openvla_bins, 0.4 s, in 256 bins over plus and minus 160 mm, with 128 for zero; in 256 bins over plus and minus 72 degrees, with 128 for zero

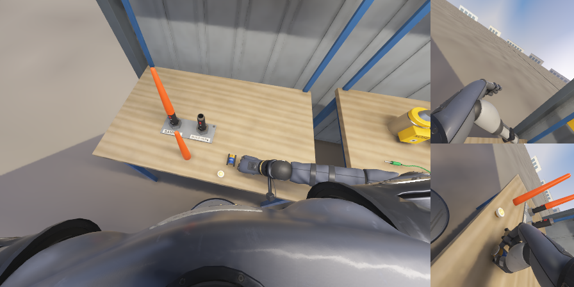R 144 123 741, 7 17 98, -98 -19 10, 6, tips 15 32 124, 15 63 125, 6 44 68, -10 40 61, -21 40 55. L -503 -157 231, 2 -69 73, 100 4 1, 96, tips 15 12 123, 21 -106 124, 4 -106 125, -13 -107 122, -28 -104 102. Base. Head -8 64. Camera 747, 0 -44 -90

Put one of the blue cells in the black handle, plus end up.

127 133 126 128 128 128 24 128 123 129 128 134 129 128 128 129 128 128 128 128 128 128 128 128 128 128 128 128 255 128 128 128 128 128 128 128 128 128 128 128 128 128 128 128 128 128 128 128 128
